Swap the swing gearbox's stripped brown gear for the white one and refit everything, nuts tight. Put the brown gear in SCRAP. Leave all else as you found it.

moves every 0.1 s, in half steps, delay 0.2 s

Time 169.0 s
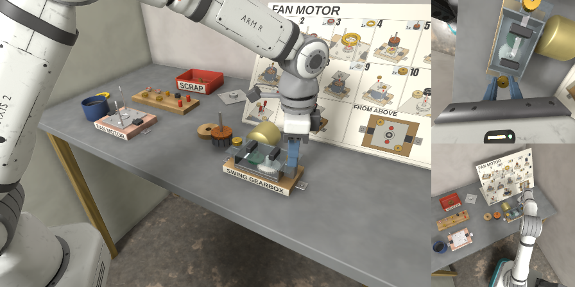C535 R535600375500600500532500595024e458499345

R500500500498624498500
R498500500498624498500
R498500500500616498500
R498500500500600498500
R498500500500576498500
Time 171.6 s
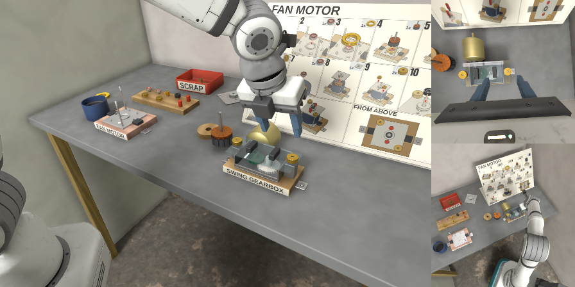C535 R526578373531591529581492441060e433483334

R462470487527518488500
R479482493515510494500
R492492499
R498498500502502500500
hold
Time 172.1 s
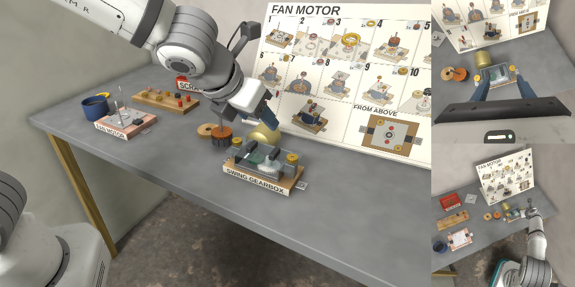C535 R516569370547577543568499427060e411478326

hold
hold
hold
hold
hold
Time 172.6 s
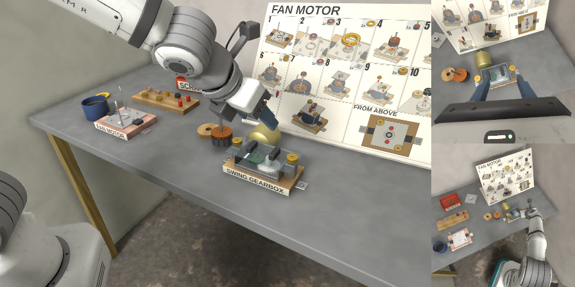C535 R516569370547577543568500427060e410478326

hold
hold
hold
hold
hold
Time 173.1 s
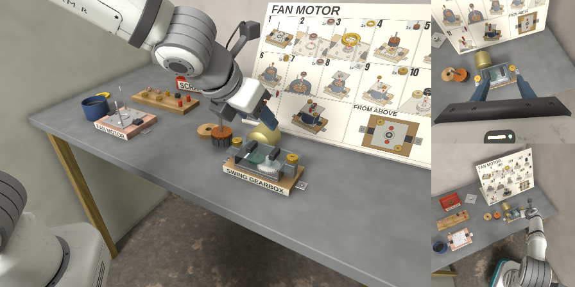C535 R516569370547577543568500427060e410478326

done
